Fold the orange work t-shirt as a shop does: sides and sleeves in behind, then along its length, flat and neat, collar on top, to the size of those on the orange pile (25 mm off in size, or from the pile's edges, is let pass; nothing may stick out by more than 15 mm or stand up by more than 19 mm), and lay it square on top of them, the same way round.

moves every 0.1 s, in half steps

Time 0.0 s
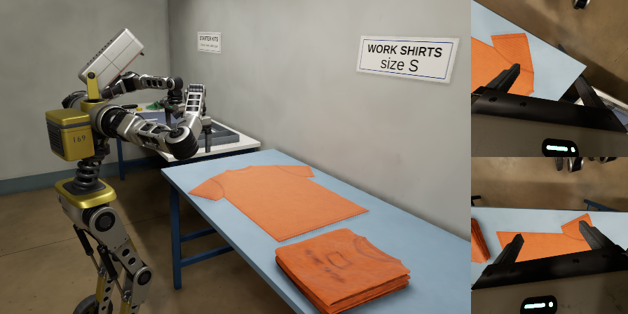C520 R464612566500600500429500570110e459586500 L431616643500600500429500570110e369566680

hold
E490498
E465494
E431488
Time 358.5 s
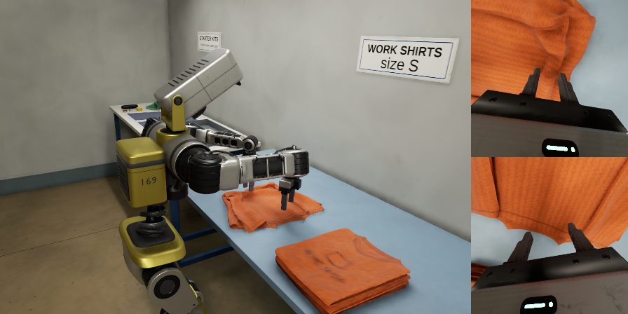C520 R556671564499600501550499587070e546598495 L517673606499600500447500585036e447615624

R511476465 L520482480500490500500
R515474456498500499500 L525482472500490500500
R515476450 L530480467500492500500
R517476446 L534482463500492500500
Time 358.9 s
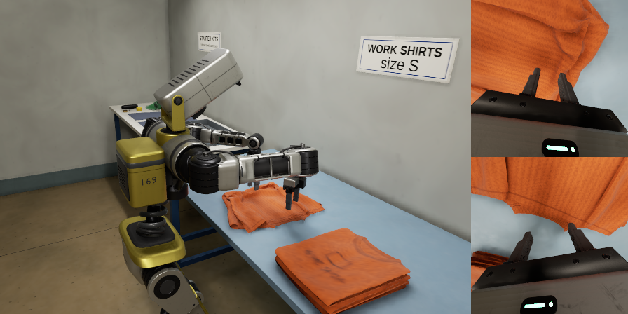C520 R559666554500600501550499587070e551594485 L523669600500600500441500581036e453615622

R518478440 L537484460500490500500
R518478438 L542484455500490500500e549492478
R517480436 L542486453499492502500
R518484438497500501500 L542488453500492500500
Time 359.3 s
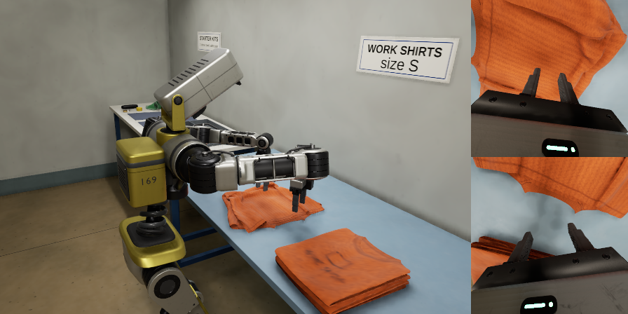C520 R563661540500600501550499587070e554590472 L532666590499600500436499577036e464614617

R518486440 L541490450500490500500
R516488444 L541492452498490499500
R515492446500502500500 L539494456498492499500
R513496451 L536496459500492500500
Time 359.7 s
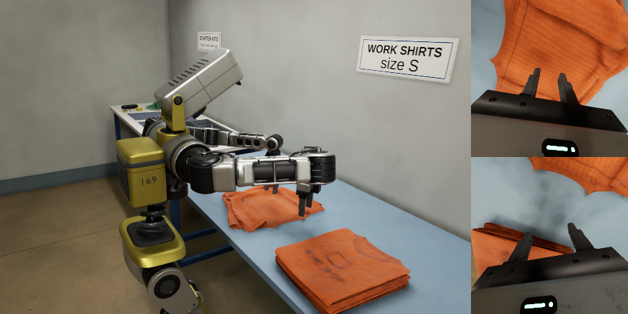C520 R566659528500600500550500586070e555588460 L541664580499600499430500572036e474614609

R513500455 L535498461500490500500
R513500460497502501500 L535500461499490497500
R512500462e497492468 L533502460499490497500
R510500463 L533502460499490497500
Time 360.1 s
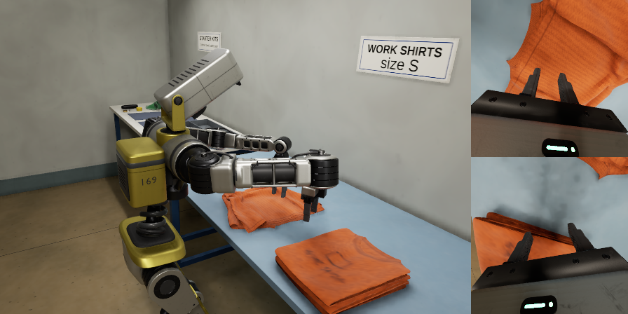C520 R569659519500600499551501586070e555587452 L548664571500600498425501566036e481614602

R512500464500502500500 L533500460499490497500
R511500465 L533498460499490497500e529490465
R510500467500502500500 L533500460497490497500
R510500467 L535500461497490497500
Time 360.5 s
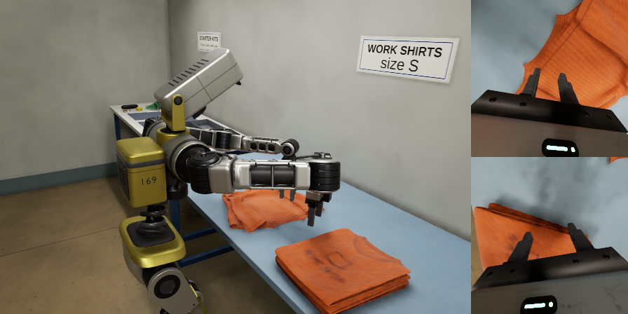C520 R571659511500600500552501585070e554587445 L555664562502600497420503560036e488613594

R510500467500502500500 L534500458499490497500
R509500469 L534500458499490497500
R509500474500502500500 L532500462499490497500
R505500485 L519500476
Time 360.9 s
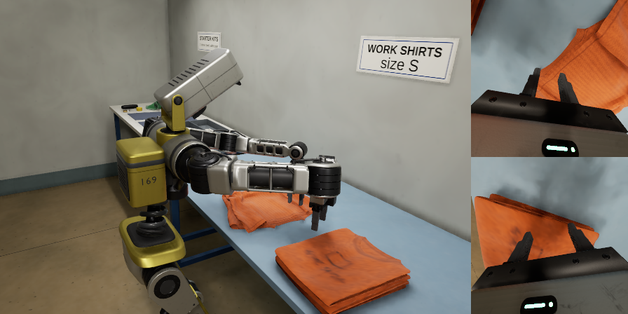C520 R573659505500600500554500584070e553587439 L562664554503600497416505554036e493612583

L506500492500498500500
R500500500
hold
hold
B498500494
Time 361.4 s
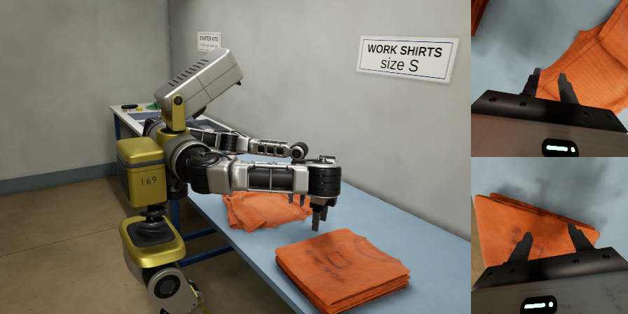C520 R573659505500600500553501585070e553587438 L563664553503600497416504554036e494611582

B494500484
B490500473
B487500463
R499500497 L501500498 B484501453
